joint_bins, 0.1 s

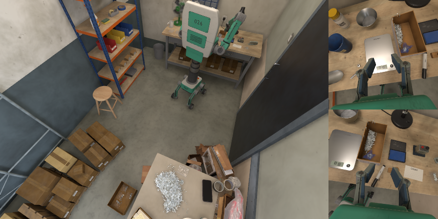R joints 152 5 26 108 116 19 58, 582 -122 269, 59 16 -79, 26 -97 0, 42. L joints 136 7 55 101 93 64 103, 559 64 267, 59 16 -79, 26 -97 0, 42. Torso joints 226. Base. Camera -1672 -749 1428, 43 35 -83, 63 -78 0

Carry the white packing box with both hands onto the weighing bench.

done
